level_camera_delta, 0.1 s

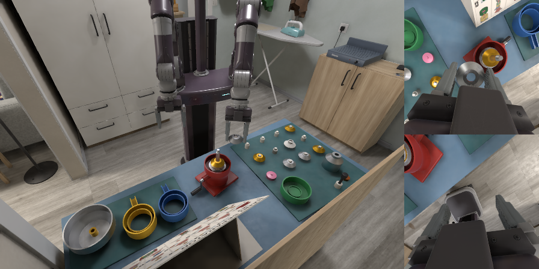R -138 529 706, 1 99 -14, -100 0 -8, 94. L 125 524 602, -6 91 -40, -99 1 16, 57. Base. Camera 740, -1 64 77, 100 1 0

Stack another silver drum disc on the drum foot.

R500500500 L451507475499510501496 B500500500
